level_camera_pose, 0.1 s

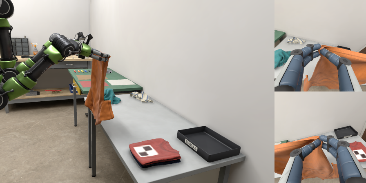R -158 123 1092, 85 31 43, 39 18 -90, 0, tips 0 -6 143, 12 7 145, -12 6 145. L -271 123 1358, 89 31 33, 39 -17 -90, 0, tips 0 8 143, 12 -7 145, -12 -7 145. Base. Camera 1372, 1 27 96, 100 -5 0
R461531523585531543539518410000t500500500i500500500m500500500 L432531589589531533539483410000t500500500i500500500m500500500 B500500500

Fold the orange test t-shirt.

R460530523585531543539518410000t500506497i500494498m500494497 L431530589t500495498i500504498m500505498
